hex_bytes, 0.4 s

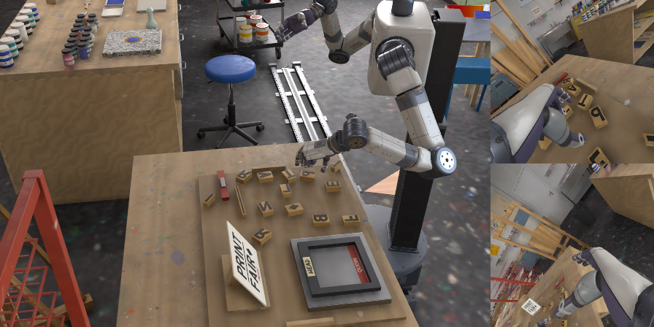R 160 732 1879, -26 14 -95, -89 35 29, 96, tips 15 -12 123, 21 106 124, 4 106 125, -13 107 122, -28 104 102. L 196 992 1363, -10 98 20, 96 14 -24, 48, tips 15 -4 124, 15 -90 125, 6 -43 74, -10 -40 66, -22 -39 60. Base. Camera 1092, -1 58 81, 100 2 0

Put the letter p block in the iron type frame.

8008008008008008000008008008008008008008008008008008008008008008009737A79CE6E0A28840805800800800800800800800800800800800800800800800800800800
